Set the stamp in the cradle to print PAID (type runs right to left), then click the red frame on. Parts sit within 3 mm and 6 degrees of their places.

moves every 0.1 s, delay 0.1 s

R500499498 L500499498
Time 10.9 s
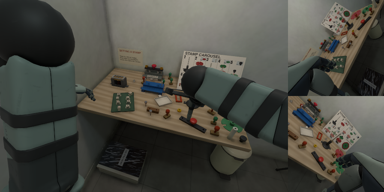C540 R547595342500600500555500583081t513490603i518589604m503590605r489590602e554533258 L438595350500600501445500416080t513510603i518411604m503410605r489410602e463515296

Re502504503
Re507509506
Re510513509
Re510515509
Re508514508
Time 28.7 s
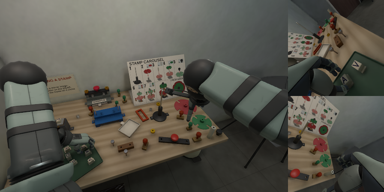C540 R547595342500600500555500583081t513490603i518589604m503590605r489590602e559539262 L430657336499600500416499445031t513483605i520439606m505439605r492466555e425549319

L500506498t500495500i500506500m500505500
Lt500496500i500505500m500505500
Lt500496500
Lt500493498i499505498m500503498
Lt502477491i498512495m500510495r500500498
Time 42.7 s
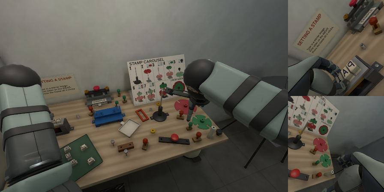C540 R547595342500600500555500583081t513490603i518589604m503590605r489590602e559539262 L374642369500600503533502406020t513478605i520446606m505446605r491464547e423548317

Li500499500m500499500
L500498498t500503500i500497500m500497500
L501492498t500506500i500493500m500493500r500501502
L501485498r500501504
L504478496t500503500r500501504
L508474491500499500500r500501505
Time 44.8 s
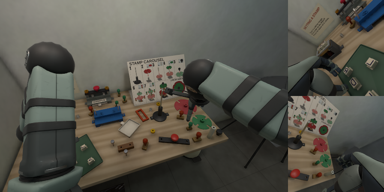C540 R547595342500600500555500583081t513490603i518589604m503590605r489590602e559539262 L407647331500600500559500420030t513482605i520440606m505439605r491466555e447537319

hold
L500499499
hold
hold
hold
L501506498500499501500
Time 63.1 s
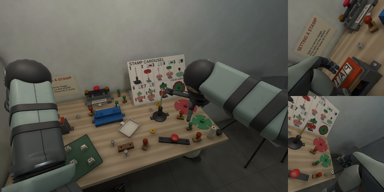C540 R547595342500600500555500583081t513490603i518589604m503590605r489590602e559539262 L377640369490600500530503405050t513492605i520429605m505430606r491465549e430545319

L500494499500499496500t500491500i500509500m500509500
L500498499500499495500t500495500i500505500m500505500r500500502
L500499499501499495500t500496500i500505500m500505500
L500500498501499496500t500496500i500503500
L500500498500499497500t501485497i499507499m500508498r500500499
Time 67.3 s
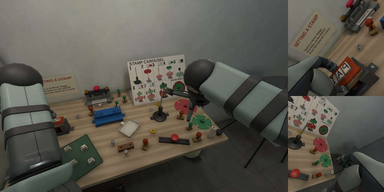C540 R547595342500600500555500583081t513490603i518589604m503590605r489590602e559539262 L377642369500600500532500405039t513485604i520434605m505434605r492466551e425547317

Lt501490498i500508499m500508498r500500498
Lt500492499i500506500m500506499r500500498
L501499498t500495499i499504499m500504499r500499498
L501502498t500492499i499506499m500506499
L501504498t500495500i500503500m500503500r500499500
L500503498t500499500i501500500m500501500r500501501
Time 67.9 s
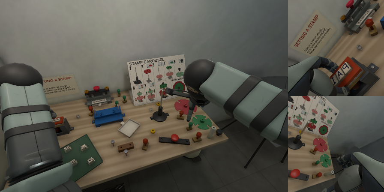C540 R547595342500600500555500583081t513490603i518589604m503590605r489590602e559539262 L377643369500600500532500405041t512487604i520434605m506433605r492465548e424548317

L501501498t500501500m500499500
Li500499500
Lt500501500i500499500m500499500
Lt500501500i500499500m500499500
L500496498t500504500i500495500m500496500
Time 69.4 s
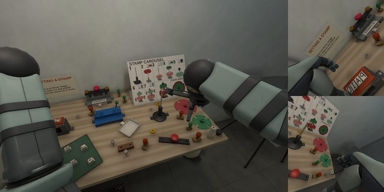C540 R547595342500600500555500583081t513490603i518589604m503590605r489590602e559539262 L377621369500600500532500405062t512498605i520423605m506423606r492466555e430536313

hold
hold
hold
hold
hold
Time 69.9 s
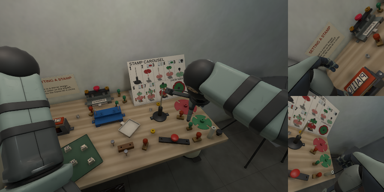C540 R547595342500600500555500583081t513490603i518589604m503590605r489590602e559539262 L377621369500600500532500405062t512498605i520423605m506423606r492466555e430536313

hold
hold
hold
hold
hold
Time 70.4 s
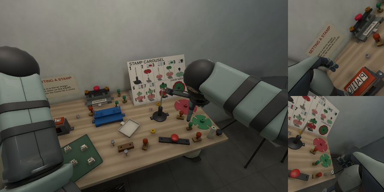C540 R547595342500600500555500583081t513490603i518589604m503590605r489590602e559539262 L377621369500600500532500405062t512498605i520423605m506423606r492466555e430536313

done
